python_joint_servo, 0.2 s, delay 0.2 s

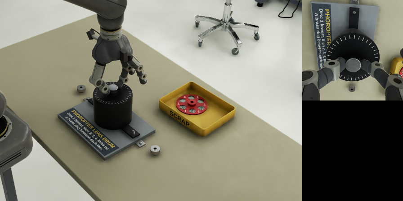R joints 10 -3 -14 123 -20 70 -37, 405 -157 139, 0 0 -100, 99 -11 0, 25, tips 0 -24 175, 30 98 175, 0 24 178, -30 95 176. Torso joints 656. Camera -417 -1040 1043, 59 52 -62, 68 -73 3
arm.servo_j([0.175, -0.055, -0.243, 2.152, -0.353, 1.224, -0.642])
arm.gripper.move(0.025)
arm.move_thumb(0.000, -0.024, 0.175)
arm.move_index(0.030, 0.098, 0.175)
arm.move_middle(0.000, 0.024, 0.178)
arm.move_ring(-0.030, 0.095, 0.176)
torso.move(0.656)

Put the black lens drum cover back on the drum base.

arm.servo_j([0.175, -0.053, -0.243, 2.156, -0.350, 1.216, -0.640])
arm.gripper.move(0.012)
arm.move_thumb(0.000, -0.025, 0.175)
arm.move_index(0.030, 0.099, 0.175)
arm.move_middle(0.000, 0.025, 0.178)
arm.move_ring(-0.030, 0.095, 0.175)
